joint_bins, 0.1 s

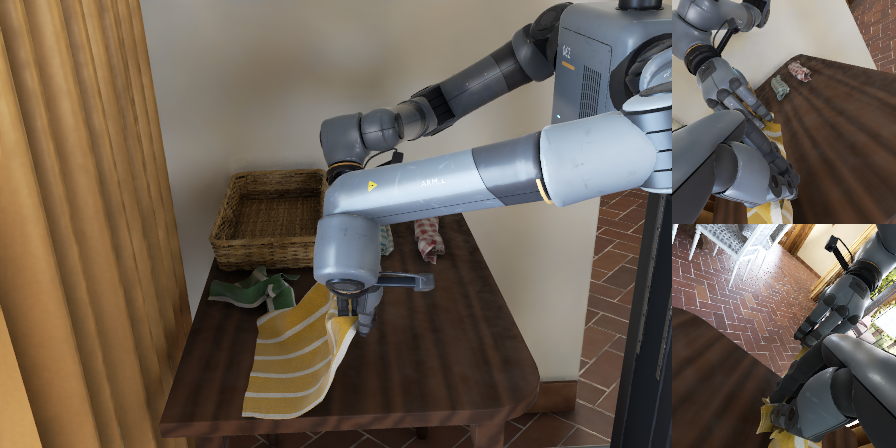R joints 49 32 -54 106 73 -61 -21, 490 92 146, 1 9 -100, 1 100 9, 0, tips 16 40 123, 24 54 125, 6 56 125, -13 48 121. L joints 61 83 -75 101 142 -59 -87, 493 249 142, 0 -18 -98, 9 98 -17, 0, tips 15 -42 125, 24 -50 125, 6 -53 126, -13 -48 121. Torso joints 657. Base. Camera 538 1063 648, -1 -92 -40, -100 3 -4

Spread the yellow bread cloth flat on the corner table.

128 133 131 134 131 127 129 0 128 128 128 128 128 128 128 128 128 128 128 128 130 132 129 134 128 129 134 1 128 128 128 128 128 128 128 128 128 128 128 128 128 128 128 128
